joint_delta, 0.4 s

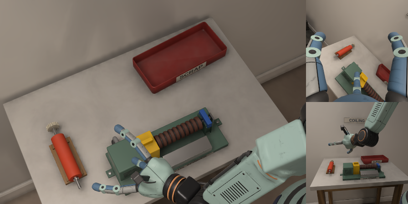R joints -23 7 143 47 -58 71, 484 44 1105, 92 -27 -29, -29 -96 -2, 142, tips 0 -82 147, 71 41 147, -71 41 147. Torso joints 279. Base. Camera 284 392 2109, 14 -45 -88, -96 -29 -1

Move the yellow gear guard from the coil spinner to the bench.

R500500500500500500475t500496498i478487502m522487502 B500500500
